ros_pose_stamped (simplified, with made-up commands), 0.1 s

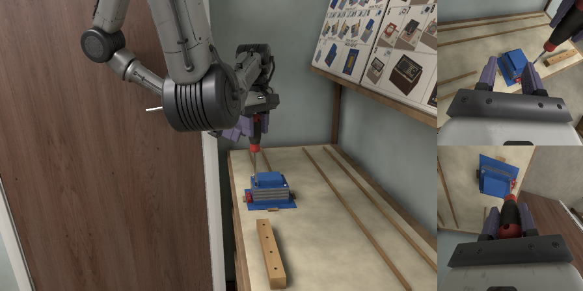R 259 94 230, 0 0 -100, -94 -35 0, 33. L 243 215 186, 75 -55 -36, -59 -81 0, 45. Base. Camera 70 -701 489, 11 93 -34, 99 -14 -5
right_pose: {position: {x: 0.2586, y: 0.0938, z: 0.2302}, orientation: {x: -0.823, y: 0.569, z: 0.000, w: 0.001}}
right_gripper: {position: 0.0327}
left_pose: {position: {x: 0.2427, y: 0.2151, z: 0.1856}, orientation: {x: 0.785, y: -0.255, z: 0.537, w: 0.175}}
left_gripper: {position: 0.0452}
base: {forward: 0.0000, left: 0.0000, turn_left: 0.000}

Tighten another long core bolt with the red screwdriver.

right_pose: {position: {x: 0.2586, y: 0.0948, z: 0.2292}, orientation: {x: -0.784, y: 0.621, z: 0.000, w: 0.001}}
right_gripper: {position: 0.0000}
left_pose: {position: {x: 0.2422, y: 0.2150, z: 0.1856}, orientation: {x: 0.785, y: -0.255, z: 0.537, w: 0.176}}
base: {forward: 0.0000, left: 0.0001, turn_left: 0.000}
